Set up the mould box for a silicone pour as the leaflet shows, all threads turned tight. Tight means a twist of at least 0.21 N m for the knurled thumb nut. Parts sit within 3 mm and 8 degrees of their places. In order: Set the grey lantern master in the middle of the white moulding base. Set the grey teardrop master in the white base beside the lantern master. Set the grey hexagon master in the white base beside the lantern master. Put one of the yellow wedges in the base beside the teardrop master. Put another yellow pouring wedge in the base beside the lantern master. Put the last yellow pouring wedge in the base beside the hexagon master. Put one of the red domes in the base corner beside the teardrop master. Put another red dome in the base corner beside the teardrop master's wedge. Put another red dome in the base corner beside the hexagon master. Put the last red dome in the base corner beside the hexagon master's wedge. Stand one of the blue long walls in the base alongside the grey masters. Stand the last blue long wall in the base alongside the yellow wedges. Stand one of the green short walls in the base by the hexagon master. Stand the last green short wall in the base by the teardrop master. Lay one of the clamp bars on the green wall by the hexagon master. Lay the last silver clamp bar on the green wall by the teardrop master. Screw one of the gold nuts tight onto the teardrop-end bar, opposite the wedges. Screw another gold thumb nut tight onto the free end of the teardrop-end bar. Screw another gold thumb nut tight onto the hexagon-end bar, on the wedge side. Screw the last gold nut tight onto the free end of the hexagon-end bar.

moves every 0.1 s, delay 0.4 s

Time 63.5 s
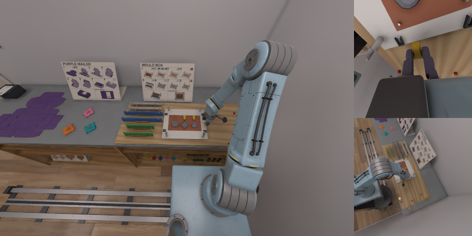C553 R553668365501600500511500599018e566543334 E501554

R448502522500452500500
R446504523500453500500
R449507522500459500500
R456510519500467500500
R471514513501478501500
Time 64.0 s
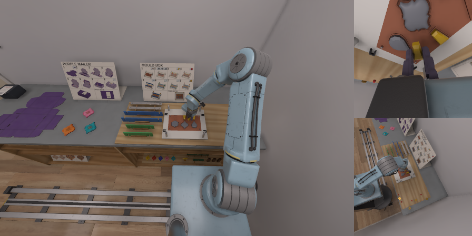C553 R523668378501600500422500562018e559551342 E501554

R486515506501488501500
R495510502
R498503501500498500500
hold
hold
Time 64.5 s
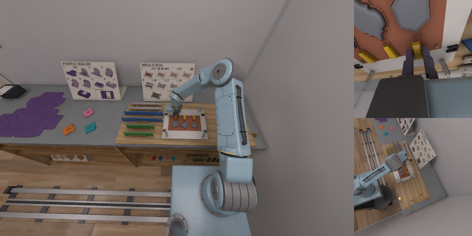C553 R502673386500600500400500508018e549564352 E501554

hold
R500502499
R500504500
R500505500
R500505500
R500505500
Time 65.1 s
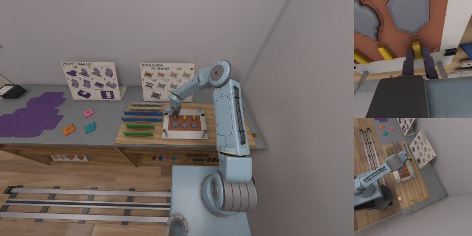C553 R500675387500600501400500502018e548567354 E501554

hold
hold
hold
hold
R500501500500499500510
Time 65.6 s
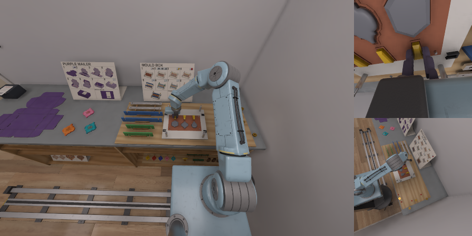C553 R500678387500600501400500503018e548568355 E501554

R500501500500499500508
R500501500500500500500
hold
hold
hold
R501496500
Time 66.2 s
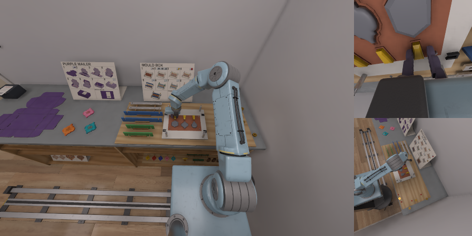C553 R500678387500600501400500502026e548568355 E501554

R503489499500501500500
R510480495500505500500
R518477488500511500500
R533479479500519500500
R546485471500525500500
R553492467499529500500
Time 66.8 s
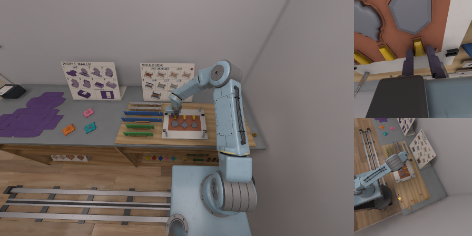C553 R501675387500600501400500504026e549566354 E501554

R554497466499532500500
R553499465500535500500
R553499465500536500500
R554500465500537500500
R554500466499537500500
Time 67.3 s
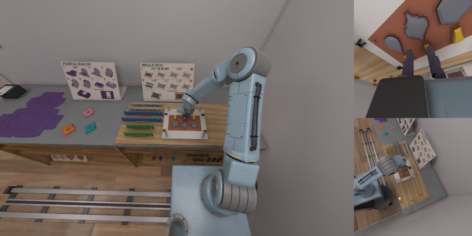C553 R524666373500600500411500545026e559551342 E501554

R553500467499536500500
R554500467500535500500
R554501466500534500500
R553503466500532500500
R549507469500527499500
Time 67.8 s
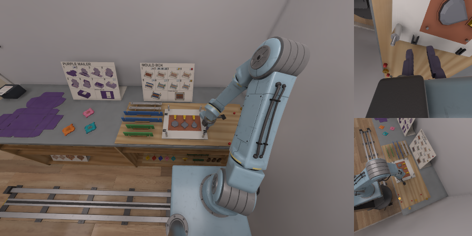C553 R550666356500600500455500589026e568539330 E501554

R544511472499521499500
R529514481499514500500
R515516490500508500500
R505510497
hold
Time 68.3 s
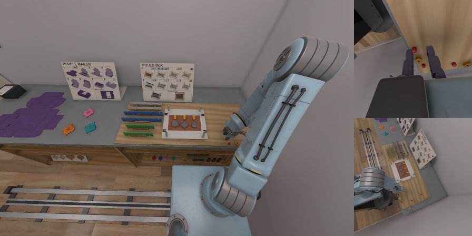C553 R579668338500600501515499599026e579537322 E501554

R500500500500500500500
R499500501
hold
R500500500
R500503501
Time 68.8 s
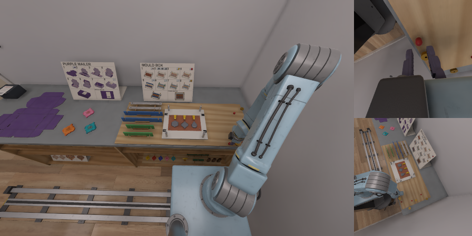C553 R588673332500600501528499596026e583541325 E501554

R500507502
R500511502
R500514501
R500514502
R500511502
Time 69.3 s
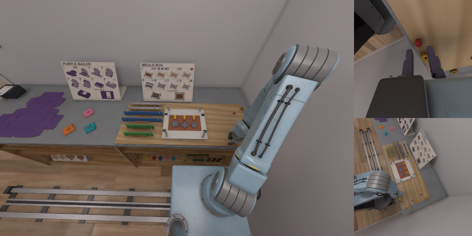C553 R588674333500600501529499596026e583542326 E501554

R500506501
hold
hold
R500500500500500500486
hold
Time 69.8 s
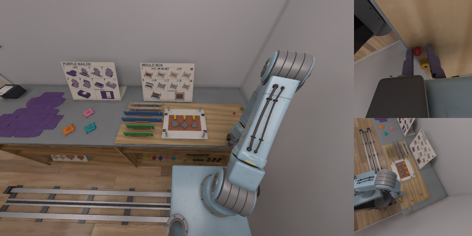C553 R588680334500600500529500596026e581548334 E501554

hold
hold
R500500500500500500494
hold
hold
R500498500
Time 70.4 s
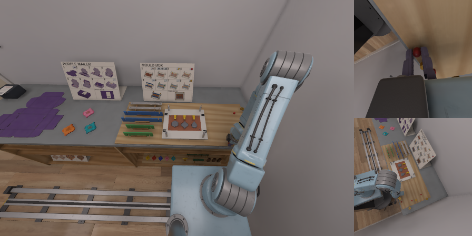C553 R588681334500600501529499596015e581548334 E501554

R500493500
R497484502
R492476505
R478471513
R462472521
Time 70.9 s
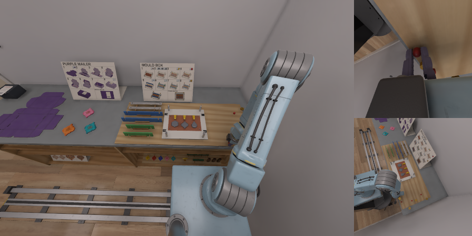C553 R588680334500600501529500596015e581548334 E501554

R452481526
R448492529
R445498531
R445502531
R450506528501500500500
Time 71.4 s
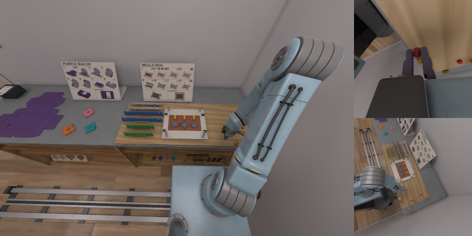C553 R576667341500600501529499596015e577537323 E501554

R457511524
R471515516
R486516508
R496511503
R499507501
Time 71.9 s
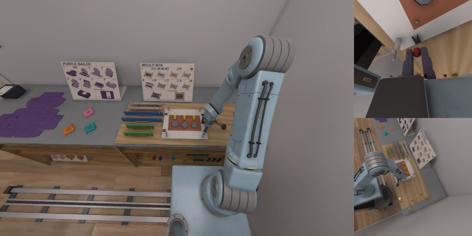C553 R549667355500600501529499596015e559538330 E501554

hold
hold
R500501500
R500501500
hold
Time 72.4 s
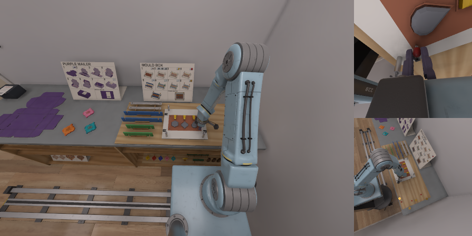C553 R541673360500600501529499596015e551544337 E501554

hold
R501501500
R501503500499500500500
R500505500
R500505500
R500505500
R500506500
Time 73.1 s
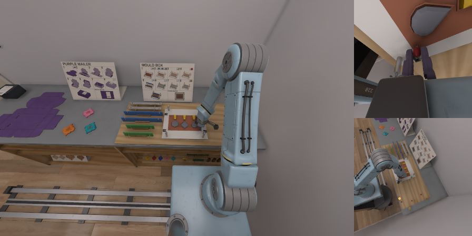C553 R541674360500600501529499596015e551545338 E501554

R499506500
R500505500
hold
R500501500
hold
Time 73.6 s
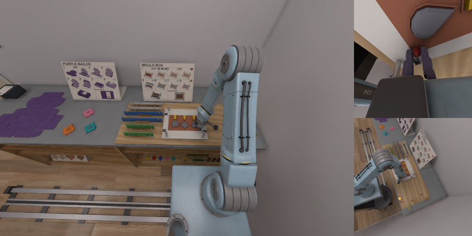C553 R541677360500600501529500596015e550547340 E501554

hold
R500500500500500500510
R500500500500500500508
hold
hold
hold
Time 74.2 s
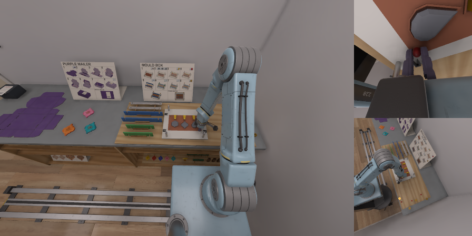C553 R541678360500600500529500596015e549548341 E501554

hold
R500493499
R501485499
R509479503
R519478510500500500504
R534482518
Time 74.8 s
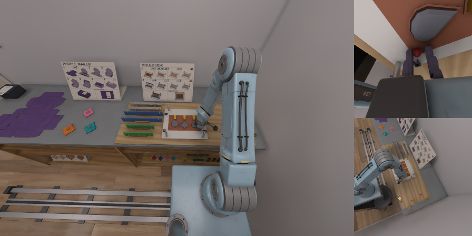C553 R541678360500600500529500596023e549548341 E501554

R546487523
R552493526
R553497527
R553499527
R554500527
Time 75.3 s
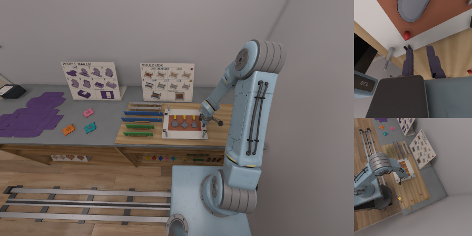C553 R550668364500600501529499596027e561542334 E501554

R554500528
R553501528
R554502527
R551504525
R547507524
